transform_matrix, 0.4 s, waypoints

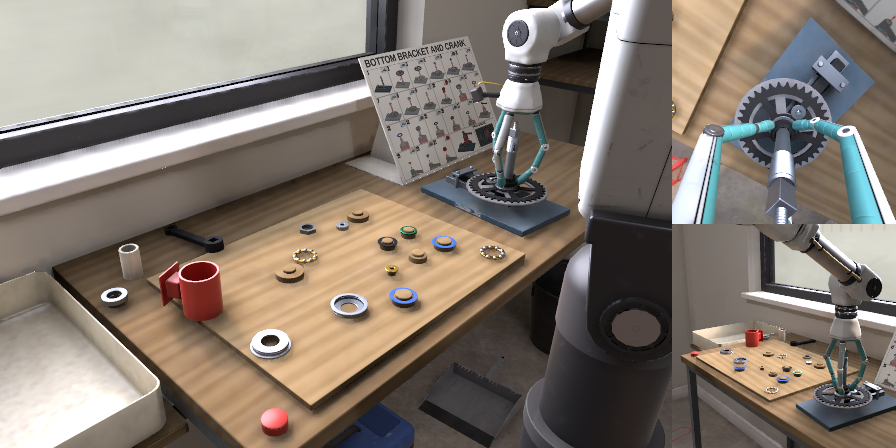R 157 -701 67, 0 0 -100, -35 -94 0, 32, tips 0 -23 199, 19 10 199, -20 12 199. Base. Camera 76 456 532, 33 -82 -46, -93 -37 0
matrix: 0.938 -0.347 0.002 0.157 -0.347 -0.938 0.002 -0.701 0.001 -0.003 -1.000 0.067; gripper: 0.032; thumb: 0.000 -0.023 0.199; index: 0.019 0.010 0.199; middle: -0.020 0.012 0.199
base: 0.000 0.000 0.000

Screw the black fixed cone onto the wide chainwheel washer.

matrix: 0.908 -0.419 0.003 0.158 -0.419 -0.908 0.003 -0.700 0.002 -0.004 -1.000 0.067; gripper: 0.018; thumb: 0.000 -0.005 0.193; index: -0.001 -0.004 0.191; middle: -0.001 -0.003 0.191
